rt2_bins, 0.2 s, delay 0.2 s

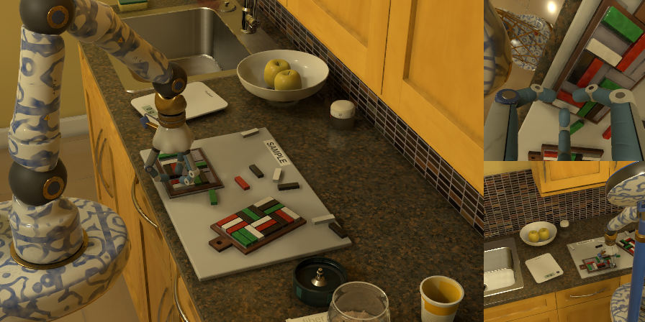R 360 99 35, 0 0 -100, 100 -2 0, 28, tips 0 -22 132, 19 11 133, -19 11 132. Base. Camera 12 -1372 1056, 27 79 -54, 94 -33 -1

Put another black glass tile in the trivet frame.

0 158 117 130 128 128 123 204 128 128 128 128 128 128 128 128 128 128 128 128
